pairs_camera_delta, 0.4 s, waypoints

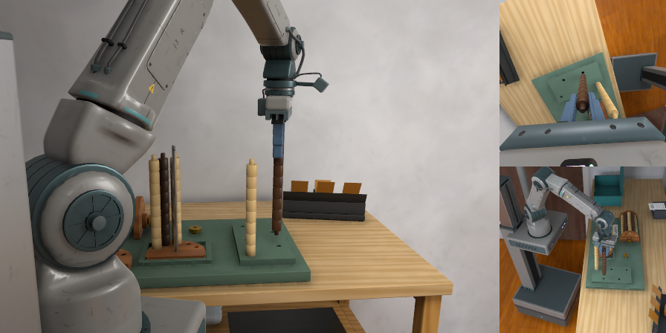R 62 -34 963, -1 98 22, -16 21 -96, 21. Base. Camera 431, 1 -98 -21

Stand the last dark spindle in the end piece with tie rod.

position x=-82 y=-19 z=-1 rotation rx=+0.3 ry=-0.5 rz=+0.0 grip=-21 | base forward=+0 left=+0 turn_left=+0.0
